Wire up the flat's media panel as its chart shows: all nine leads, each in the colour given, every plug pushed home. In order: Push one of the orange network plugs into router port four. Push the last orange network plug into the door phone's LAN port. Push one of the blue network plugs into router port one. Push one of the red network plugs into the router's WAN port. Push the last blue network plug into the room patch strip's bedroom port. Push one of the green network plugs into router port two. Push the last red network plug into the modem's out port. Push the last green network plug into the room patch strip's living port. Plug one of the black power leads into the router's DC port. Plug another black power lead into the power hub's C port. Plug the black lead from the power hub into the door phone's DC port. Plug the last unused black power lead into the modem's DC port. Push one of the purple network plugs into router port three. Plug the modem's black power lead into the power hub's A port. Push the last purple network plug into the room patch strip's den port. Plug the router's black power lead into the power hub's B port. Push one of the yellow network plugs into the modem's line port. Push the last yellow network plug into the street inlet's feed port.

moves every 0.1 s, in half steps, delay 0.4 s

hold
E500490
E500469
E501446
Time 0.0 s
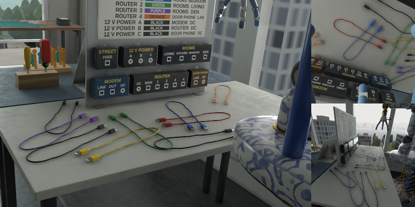C519 R576526569500600500409500459142t500418647i571541647m429541647e617470499

E501438
E501451
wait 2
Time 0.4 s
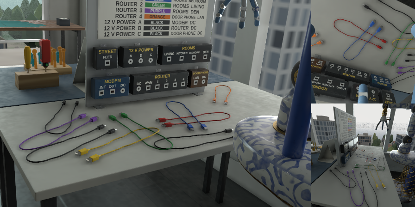C519 R576526569500600500409500459142t500418647i571541647m429541647e617470499

hold
hold
hold
hold
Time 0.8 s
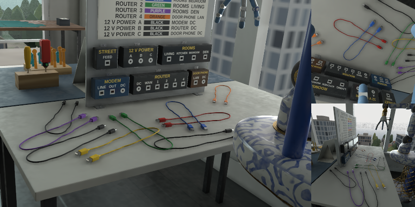C519 R576526569500600500409500459142t500418647i571541647m429541647e617470499

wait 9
R507508504t500501500i499500500m501500500
R514514508t500507500i494497500m506497500
R510510507t500512500i490494500m510494500
Rt500511500i491494500m509494500
Rt500509499i491495499m509495499
Rt500506500i491495500m509495500
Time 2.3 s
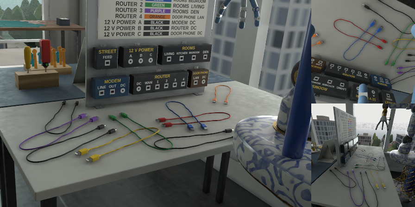C519 R577527569500600500409500459142t500418647i571541647m429541647e617470499

Rt500505500i490495500m509495500
Rt500505500i490494500m510494500
Rt500507500i490494500m510494500
Rt500508500i490494500m510494500
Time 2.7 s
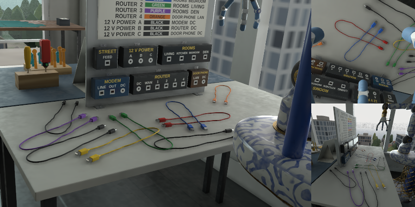C519 R578529570500600500409500459120t500432647i559534647m441534647e617470499

R501502502500504500500t500508500i490494500m510494500
R504510509499510498500t500508500i490494500m510494500
R505520518499520496500t500508500i490494500m510494500
R509530526499532496500t500508500i489494500m511494500
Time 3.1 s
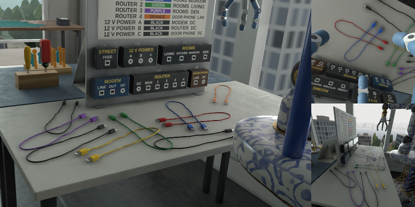C519 R578528570500600500409500459097t500439647i547527647m453527647e617470499

R513542533497542495500t500511500i489494500m511494500
R518552539498550493500t500512500i489494500m511494500
R525562545498558491500t500512500i495497500m506496500
R535572546496568493500t500512500i495497500m505497500e492510556
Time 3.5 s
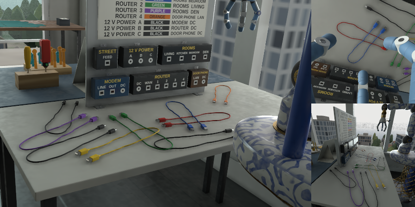C519 R579531572502600499406501467072t500449647i535520647m465520647e616470501

R540582547496574493500t500512500i496498500m504498500e504512566
R551594548495584494500t500504499i494496498m506496498e512516572
R554598543495588496500t500514494i480488490m520489490e522522573
R560600536495592496500t500504500i500499500m500499500e539526574
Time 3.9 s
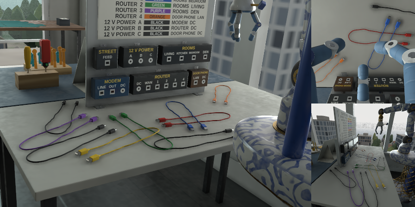C519 R583542580506600495400506504045t500463647i523514647m477514647e611471510

R562600531492598498500t500507498i493496497m507496497e556530573
R562600524491600502500t500513495i488494493m512493493e570534566
R560594517490602505500t500498502i507504503m493504503e586538554
R554586514490606507500e599542539
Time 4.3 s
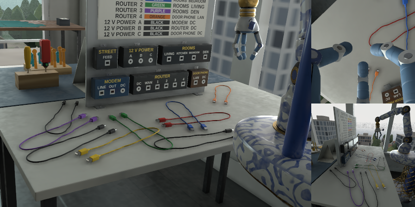C519 R593562590506599487422513561023t500475645i515509644m485508644e614475526

R550574513488606511500e610546524
R547562511487606515500e615548506
R544546513487604517500e615550490
R541532516486602521500e614552473
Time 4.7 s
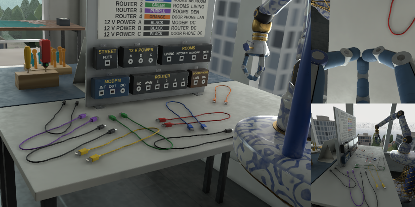C519 R606585596492597479486520597004t500486642i507504641m493503641e629483541

R538518519484598525500e609552461
R539504522486590527500e600550450
R543492523488584528500e588548440
R543484523488576528500e577546437
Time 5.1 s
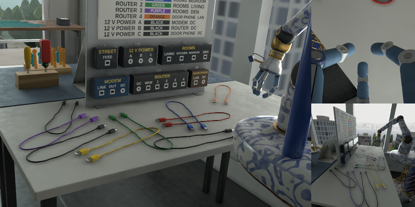C519 R616599599468593485558532575029t500477647i520511647m480511647e654494544

R542480521490566528500e564544437
R541478518492558527500e552538442
R537476515493548523500e540532447
R532480511494536519500e529526458
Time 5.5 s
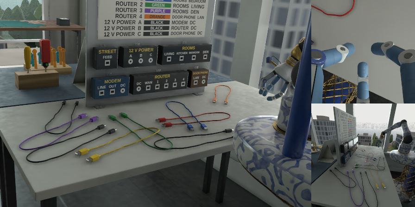C519 R624601605447585506584552517029t500477647i520511647m480511647e675505533

R522486509498526514500e520520468
R513490506500516508500e512512481
R506496502
hold
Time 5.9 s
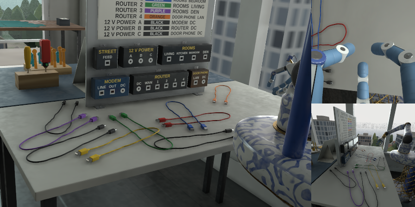C519 R633595609439575526571566476029t500477647i520511647m480511647e687513521

R500500500
hold
R498500499
R483504508
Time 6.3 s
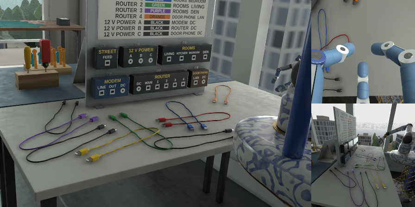C519 R636593611438571534562571466029t500477647i520511647m480511647e690516516

R462510516500504500500
R441518524500520500500
R425520530500538500500
R423520530500546500500
R430518525499550502500
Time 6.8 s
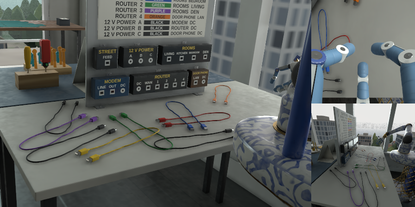C519 R633594612438571534562571466029t500477647i520511647m480511647e689516517

R438516521500552500500
R442516519498552499500
R444516519498552499500
R446516522501552498500e370458566
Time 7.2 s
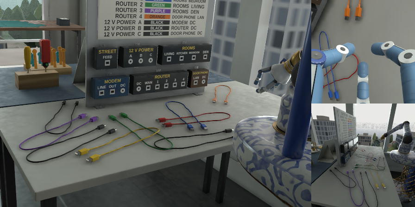C519 R618599619450571549550571450029t500477647i520511647m480511647e681508527

R445514524501552498500
R445514524499552498500
R446514528499552496500
R442514535499552496500
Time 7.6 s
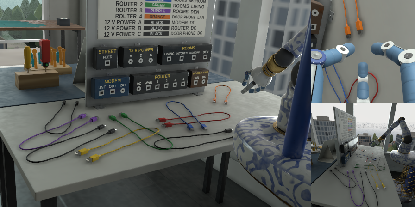C519 R606602624472571565527571434029t500477647i520511647m480511647e660496541

R453520540499546498500
R473526544499538498500
R491528537499526498500
R499526525500514500500
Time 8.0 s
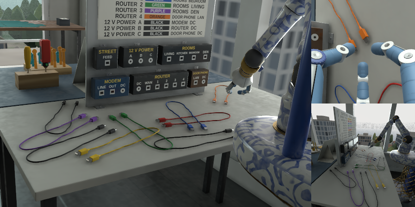C519 R595605631498571571500571429029t500477647i520511647m480511647e633494554

R502516513
hold
hold
R492504506
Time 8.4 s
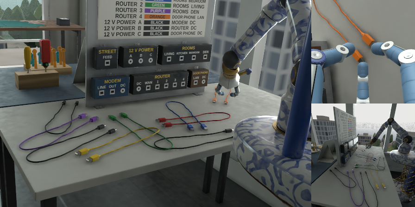C519 R590611640516571568484570431029t500477647i520511647m480511647e619502563

R485510516
R476514524
R471518529501498498500
R468522532
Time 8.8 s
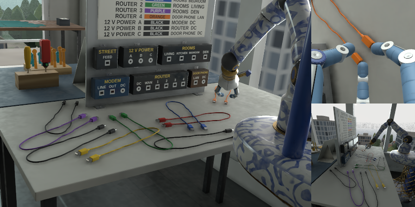C519 R590612641517571569483571431029t500477647i520511647m480511647e619504565

R468524530
R476524524
R482524518
R491520510
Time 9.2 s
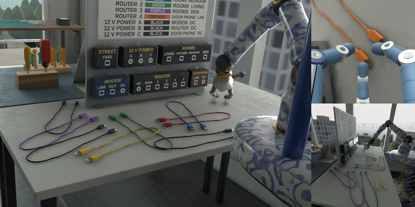C519 R585616647517571569484571431029t500477647i520511647m480511647e615509569

R497516503
R500512500
R500508500
R500504500
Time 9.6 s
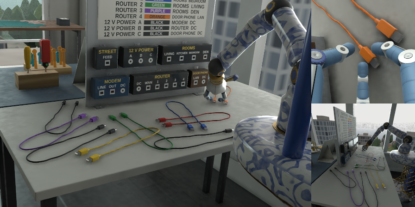C519 R580621652517571569484571431029t500477647i520511647m480511647e611517573

Ri500501500
R500502500m500502500
Ri500502500
R500502500t500504500i497500500m503501500
